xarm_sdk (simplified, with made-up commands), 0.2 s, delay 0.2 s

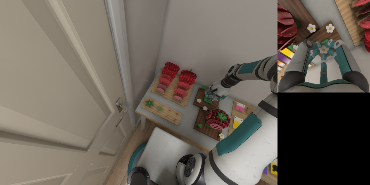R 568 -34 125, -1 0 -100, 100 -2 -1, 24, tips 0 -20 147, 18 -6 147, 12 16 147, -12 17 146, -19 -6 147. Base. Camera 1 219 831, 44 24 -87, 48 -88 0
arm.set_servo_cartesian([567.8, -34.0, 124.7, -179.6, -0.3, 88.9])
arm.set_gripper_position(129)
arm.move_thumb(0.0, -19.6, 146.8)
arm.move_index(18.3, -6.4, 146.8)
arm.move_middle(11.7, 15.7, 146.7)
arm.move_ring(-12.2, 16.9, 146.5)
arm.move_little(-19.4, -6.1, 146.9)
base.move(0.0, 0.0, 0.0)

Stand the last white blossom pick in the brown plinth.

arm.set_servo_cartesian([641.5, -96.1, 120.7, -179.9, 0.0, 88.9])
arm.set_gripper_position(50)
arm.move_thumb(0.0, -15.6, 144.9)
arm.move_index(11.9, -3.8, 143.6)
arm.move_middle(7.4, 10.0, 143.6)
arm.move_ring(-9.0, 11.7, 143.6)
arm.move_little(-13.0, -4.2, 143.8)
